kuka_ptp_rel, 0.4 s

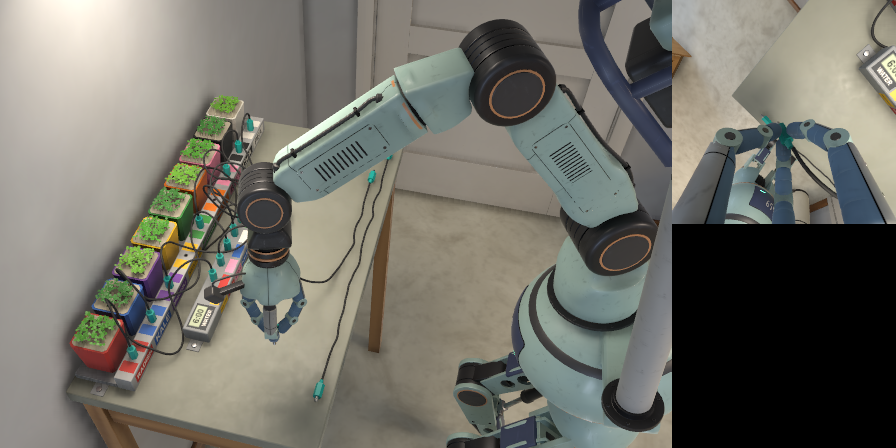R joints -23 22 93 9 55 93, 451 244 991, -4 19 -98, 24 -95 -19, 8, tips 0 -12 144, 11 6 144, -11 6 144. Torso joints 250. Base. Camera 214 810 1909, 16 -65 -74, -97 -23 0

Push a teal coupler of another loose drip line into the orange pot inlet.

PTP_REL {A1 5.90, A2 2.19, A3 -10.36, A4 -12.12, A5 8.47, A6 -16.69}
GRIP(5.6)
SET_thumb({thumb_x 0.0, thumb_y 2.4, thumb_z -2.2})
SET_index({index_x -3.1, index_y -1.5, index_z -2.6})
SET_middle({middle_x 3.1, middle_y -1.5, middle_z -3.1})
